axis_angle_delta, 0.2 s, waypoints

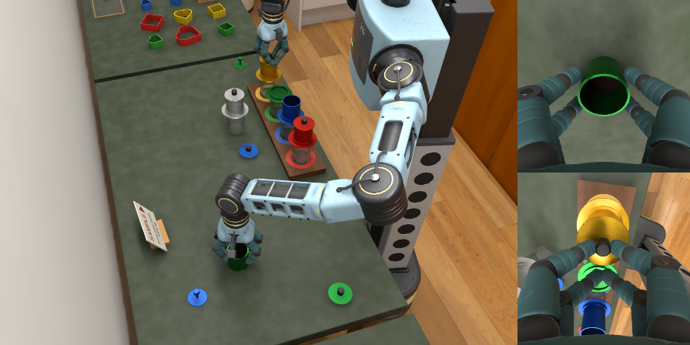R 322 -205 172, 0 0 -100, -93 -37 0, 10, tips 19 -14 130, 19 13 130, -19 4 131, -19 -7 131. L 440 397 45, 0 0 -100, 99 -16 0, 41, tips 19 28 131, 19 -29 131, -19 -29 131, -19 29 131. Base. Camera 424 1113 1128, -3 -67 -74, -100 5 0

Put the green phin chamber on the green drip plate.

right position: 0.0 0.0 -0.2; rotation: -0.13 -0.98 -0.15 0.1; gripper: 0.0; thumb: 0.0 1.1 -0.4; index: 0.0 -1.8 -0.8; middle: 0.0 -1.8 -1.0; ring: 0.0 1.7 -0.9
left position: 0.0 0.0 -0.1; rotation: 0.04 -0.95 -0.31 0.1; gripper: 3.2; thumb: 0.0 -0.6 0.0; index: 0.0 0.5 0.0; middle: 0.0 0.5 0.0; ring: 0.0 -0.5 0.0
